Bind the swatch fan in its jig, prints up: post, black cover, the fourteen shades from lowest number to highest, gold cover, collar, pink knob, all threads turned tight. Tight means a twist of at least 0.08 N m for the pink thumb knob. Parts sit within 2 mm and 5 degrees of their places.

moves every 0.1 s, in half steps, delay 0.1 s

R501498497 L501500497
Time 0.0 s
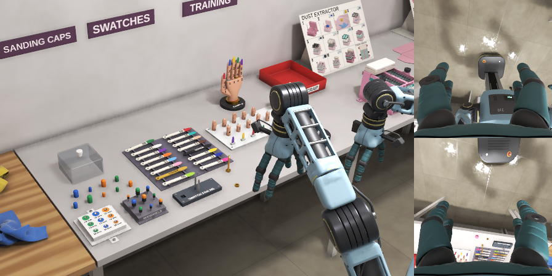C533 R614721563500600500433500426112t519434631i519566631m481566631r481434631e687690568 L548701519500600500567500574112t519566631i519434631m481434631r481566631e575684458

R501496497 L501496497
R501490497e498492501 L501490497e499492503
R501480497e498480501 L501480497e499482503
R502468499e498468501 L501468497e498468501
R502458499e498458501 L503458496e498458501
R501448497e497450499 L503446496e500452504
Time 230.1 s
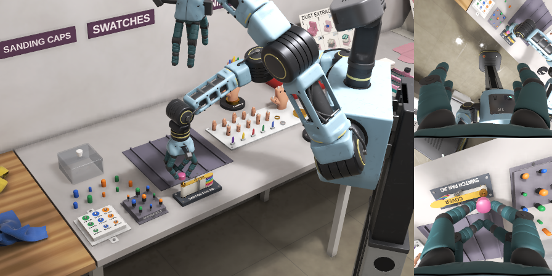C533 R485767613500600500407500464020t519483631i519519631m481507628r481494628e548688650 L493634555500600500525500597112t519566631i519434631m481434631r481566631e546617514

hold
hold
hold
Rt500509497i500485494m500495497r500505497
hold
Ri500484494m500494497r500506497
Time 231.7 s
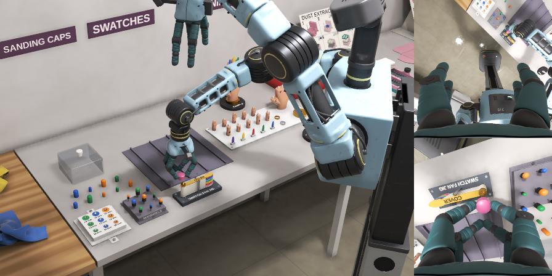C533 R485767613500600500407500463020t519483630i519519631m481507627r481495628e548688650 L493634555500600500525500597112t519566631i519434631m481434631r481566631e546617514

R512500480t500510497i500483494
R508502485
R506504490
R504504495i500484494m500494498r500506497
R504506498t500509497
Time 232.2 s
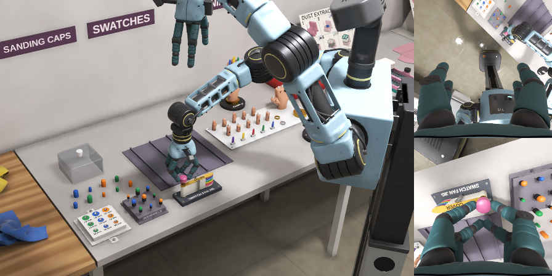C533 R486767610500600500407500463020t519483631i519519631m481507627r481495628e548688649 L493634555500600500525500597112t519566631i519434631m481434631r481566631e546617514

R503506501m500495498r500505498
R503506501i500485495
R502506499
R502506499
Rt500509497i500487496
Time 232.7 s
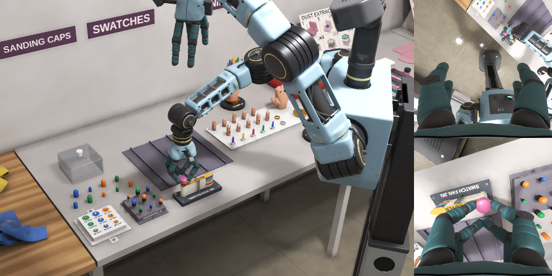C533 R486769610500600500407500463018t519484630i519518630m481506627r481495628e548688649 L493634555500600500525500597112t519566631i519434631m481434631r481566631e546617514

Rt500508498i500488496m500497499r500503499
Ri500488496m500497499r500503499
Rt500508498i500489496m500497499r500503499
Rt500507497m500498499r500502499
Rt500507498i500491497m500499500r500501500
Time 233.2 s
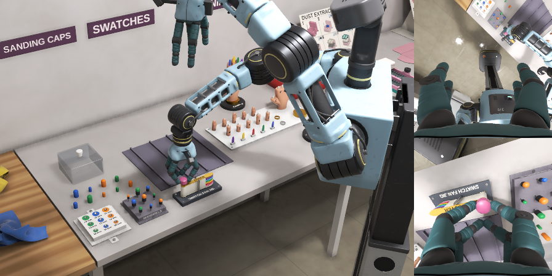C533 R486769610500600500407500463020t519483631i519519631m481507628r481494628e548689648 L493634555500600500525500597112t519566631i519434631m481434631r481566631e546617514

Rt500506498i500492498m500501500r500499500
R504498500500516500500
R509498500500542500500
R513498500500572500500i500490497m500499499r500501499
R518500500500598500500m500498499r500502499
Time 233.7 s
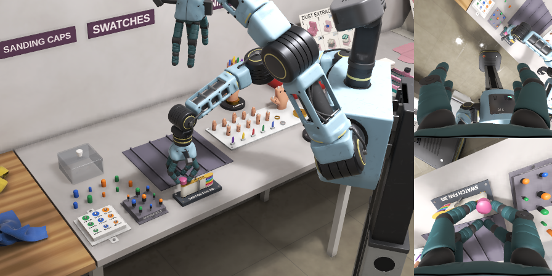C533 R487769610500600500405500470021t519483631i519520631m481508628r481493629e548689649 L493634555500600500525500597112t519566631i519434631m481434631r481566631e546617514

R520500499500616500500i500489496
R519500497500624500500t500507498i500488496m500497499r500503499e505494509
R517498493500620500500
R516498492500608500500
R512498493500584500500
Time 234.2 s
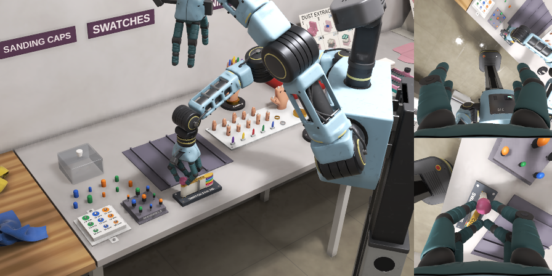C533 R490770609500600500414500552020t519483631i519520631m481508628r481494628e548688651 L493634555500600500525500597112t519566631i519434631m481434631r481566631e546617514

R509498495500550500500i500489497m500498500
hold
R502498499500508500500t500506498i500490497m500499500r500501500
Ri500490497
Rt500505498i500491497m500500499r500501500
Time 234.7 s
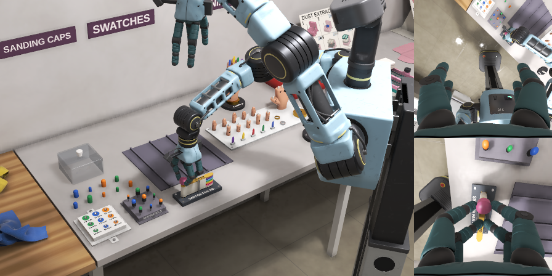C533 R491770608500600500433500574020t519483631i519520631m481508629r481494628e549688651 L493634555500600500525500597112t519566631i519434631m481434631r481566631e546617514

Rt500504499i500493498m500501500r500501500
Rt500501500i500498500m500499500r500500499
Rt500499500i500501500m500501500r500499500
Rt500497500i500503500m500503500r500496500
Rt500495500i500505500m500505501r500495501
Rt500491500i500508500m500513502r500486502
Rt500495500i500504500m500513502r500486502
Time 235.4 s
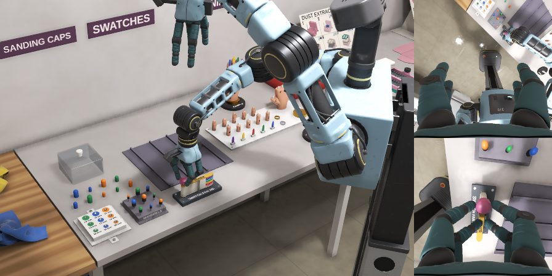C533 R491769608500600500433500574025t519481631i519522631m481510629r481492629e549688651 L493634555500600500525500597112t519566631i519434631m481434631r481566631e546617514

Ri500500499r500488502
Ri500498500m500506501r500493501
hold
R503500501500496500500i500499500m500502500r500498500
R502500504500476500500
